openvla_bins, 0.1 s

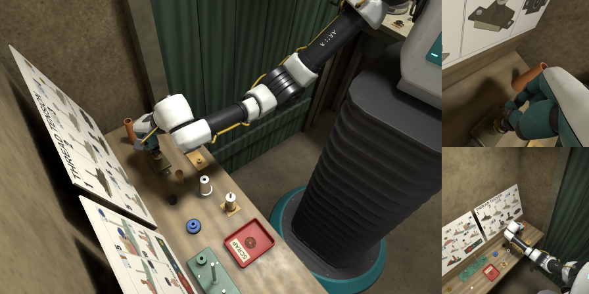R -201 0 858, 0 60 80, -82 -45 34, 0, tips 26 53 115, 16 58 123, 7 45 63, -10 43 56, -22 42 51. Base. Camera 774, -1 -59 -80

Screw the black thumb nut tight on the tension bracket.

128 128 127 128 128 128 0 128 126 129 128 130 129 128 128 128 128 128 128 128 128 128 128 128 128
